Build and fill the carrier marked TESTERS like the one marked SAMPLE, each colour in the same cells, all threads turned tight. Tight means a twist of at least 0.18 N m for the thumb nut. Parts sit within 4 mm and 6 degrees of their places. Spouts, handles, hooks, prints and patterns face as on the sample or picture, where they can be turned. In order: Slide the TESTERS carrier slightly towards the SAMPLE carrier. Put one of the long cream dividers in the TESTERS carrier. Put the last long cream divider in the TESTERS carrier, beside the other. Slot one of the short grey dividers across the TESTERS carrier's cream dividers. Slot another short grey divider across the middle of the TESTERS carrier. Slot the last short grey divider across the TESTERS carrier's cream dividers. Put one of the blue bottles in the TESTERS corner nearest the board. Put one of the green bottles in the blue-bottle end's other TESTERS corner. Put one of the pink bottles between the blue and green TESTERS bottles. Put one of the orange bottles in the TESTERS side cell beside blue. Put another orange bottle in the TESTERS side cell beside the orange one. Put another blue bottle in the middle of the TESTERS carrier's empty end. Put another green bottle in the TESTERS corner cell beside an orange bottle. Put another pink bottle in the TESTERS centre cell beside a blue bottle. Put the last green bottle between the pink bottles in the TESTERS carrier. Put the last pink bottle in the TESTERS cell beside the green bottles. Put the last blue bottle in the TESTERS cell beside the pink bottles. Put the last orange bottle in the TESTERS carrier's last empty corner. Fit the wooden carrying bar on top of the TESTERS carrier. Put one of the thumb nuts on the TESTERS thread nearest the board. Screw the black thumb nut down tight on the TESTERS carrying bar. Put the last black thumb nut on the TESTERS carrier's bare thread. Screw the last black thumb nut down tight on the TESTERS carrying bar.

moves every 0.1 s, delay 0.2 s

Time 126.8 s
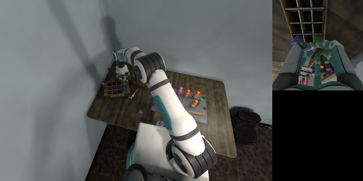C559 R473691402500600500571500570028t500478647i521494646m513518646r487517646l479494646e514580324

R540482495500482500500
R542489495500482500500
R543494494500482500500
R543498494500482500500
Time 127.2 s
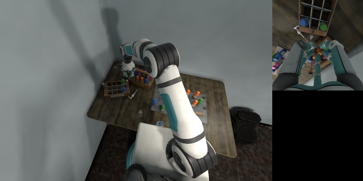C559 R489680401500600500548500587028t500478647i521494646m513518646r487517646l479494646e524564320

R544501494500482499500
R544503495500482499500
R543503495500481500500
R543503495500481500500
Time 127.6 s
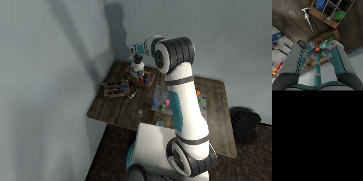C559 R508681399500600500523500597028t500478647i521494646m513518646r487517646l479494646e532559318

R544504494500482499500
R544504494500482499500
R543505494500482500500
R543505495500482500500
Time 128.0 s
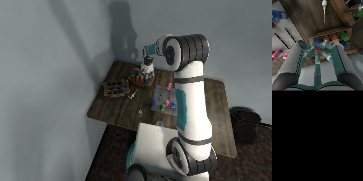C559 R524683397500600500499500600028t500478647i521494646m513518646r487517646l479494646e538557318

R543504495500482500500
R543504494500482499500
R544504494500481499500
R544504494500481500500
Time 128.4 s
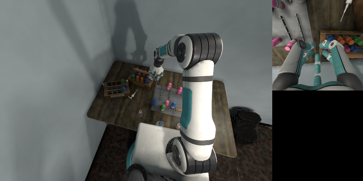C559 R544685395500600500469500595028t500478647i521494646m513518646r487517646l479494646e548555318

R543504495500482500500
R543504495500482499500
R544506494500483499500
R544509494500485500500
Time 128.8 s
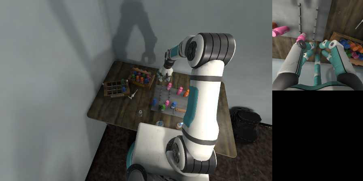C559 R562688393500600500445500583028t500478647i521494646m513518646r487517646l479494646e557556318

R534514495500490500500
R522518497500495500500
R510513498
hold
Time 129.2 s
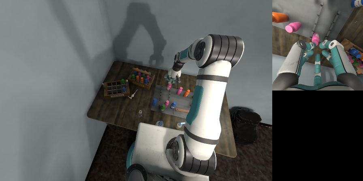C559 R576694391499600500432500574028t500478647i521494646m513518646r487517646l479494646e564559320

hold
hold
hold
hold
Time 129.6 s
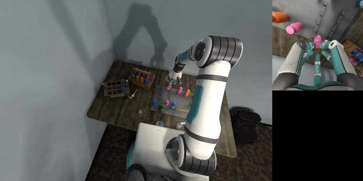C559 R577695391500600500432500573028t500478647i521494646m513518646r487517646l479494646e564560320

R500499500
hold
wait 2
R501509499501500500500t500499499i501499500m500501500r499501500l499499500
R501518499
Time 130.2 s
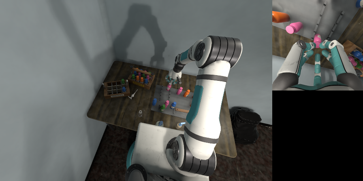C559 R577695391500600500432500573028t500478647i521494646m513518646r487517646l479494646e564560321

R500520499
R500516499t500499500
R501509499
hold
